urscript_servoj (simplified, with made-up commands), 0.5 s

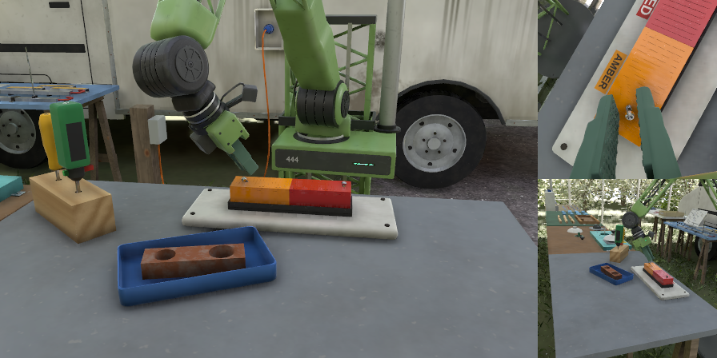R joints 11 35 109 19 69 -159, 686 -46 89, -44 39 -81, 69 73 -2, 18. Torso joints 571. Base. Camera 1478 186 383, -91 -23 -35, -24 97 -1
servoj([0.1886, 0.6123, 1.8956, 0.3233, 1.2047, -2.7709])
rq_move(211)
set_torso([0.571])
set_base([0.000, 0.000, 0.0000])

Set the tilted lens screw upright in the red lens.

servoj([0.2012, 0.6315, 1.8805, 0.3322, 1.2442, -2.8310])
set_base([0.000, 0.000, -0.0001])
